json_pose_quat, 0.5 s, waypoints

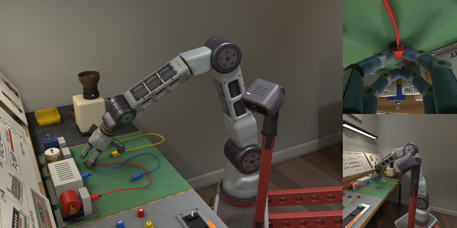R 855 229 29, 58 -2 -81, 4 100 1, 10, tips 18 -15 146, 18 11 146, -18 5 145, -18 -4 145. Base. Camera 317 1211 698, 20 -88 -42, -98 -22 -1
{"arm": {"position": [0.855, 0.229, 0.029], "rotation": [0.306, 0.018, 0.952, -0.003], "gripper": 0.010, "thumb": [0.018, -0.015, 0.146], "index": [0.018, 0.011, 0.146], "middle": [-0.018, 0.005, 0.145], "ring": [-0.018, -0.004, 0.145]}, "base": [0.000, 0.000, 0.000]}

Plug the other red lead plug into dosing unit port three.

{"arm": {"position": [0.843, 0.235, 0.078], "rotation": [0.305, -0.046, 0.951, 0.018], "gripper": 0.000, "thumb": [0.018, 0.015, 0.128], "index": [0.018, -0.029, 0.117], "middle": [-0.018, -0.033, 0.115], "ring": [-0.018, 0.034, 0.114]}}
